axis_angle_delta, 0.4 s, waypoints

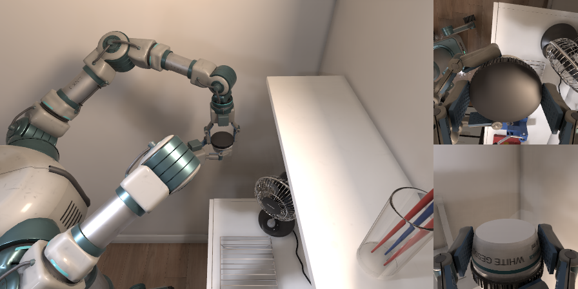R 560 116 1224, 98 15 -14, -15 99 0, 68. L 559 116 1253, 0 0 -100, 95 -33 -1, 75. Base. Camera 274 -533 1888, 28 68 -68, 92 -39 -2

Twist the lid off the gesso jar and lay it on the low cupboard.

right position: 0.0 0.0 0.0; rotation: 0.79 0.32 -0.53 0.2; gripper: 5.9
left position: 0.0 0.1 0.1; rotation: 0.01 0.00 1.00 33.2; gripper: 6.6
base: 0.0 0.0 0.0
